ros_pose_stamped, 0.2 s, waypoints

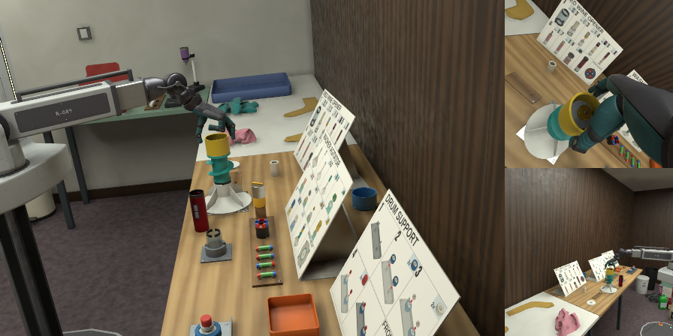R 519 461 1007, -1 1 -100, 87 50 -1, 93, tips 15 -7 122, 24 102 120, 6 103 123, -8 30 75, -17 31 66. Base. Camera 1253 -1065 1555, -35 86 -37, 94 33 -10
pose: {position: {x: 0.5186, y: 0.4614, z: 1.0066}, orientation: {x: -0.500, y: -0.866, z: 0.000, w: 0.008}}
gripper: {position: 0.0931}
thumb: {thumb_x: 0.0151, thumb_y: -0.0066, thumb_z: 0.1218}
index: {index_x: 0.0239, index_y: 0.1016, index_z: 0.1198}
middle: {middle_x: 0.0058, middle_y: 0.1028, middle_z: 0.1231}
ring: {ring_x: -0.0084, ring_y: 0.0301, ring_z: 0.0748}
little: {little_x: -0.0173, little_y: 0.0307, little_z: 0.0656}
base: {forward: 0.0000, left: 0.0000, turn_left: 0.000}

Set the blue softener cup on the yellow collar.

pose: {position: {x: 0.5180, y: 0.4616, z: 1.0343}, orientation: {x: -0.500, y: -0.866, z: -0.001, w: 0.008}}
gripper: {position: 0.0918}
thumb: {thumb_x: 0.0151, thumb_y: -0.0056, thumb_z: 0.1218}
index: {index_x: 0.0241, index_y: 0.1001, index_z: 0.1206}
middle: {middle_x: 0.0058, middle_y: 0.1014, middle_z: 0.1231}
ring: {ring_x: -0.0084, ring_y: 0.0311, ring_z: 0.0778}
little: {little_x: -0.0173, little_y: 0.0317, little_z: 0.0686}
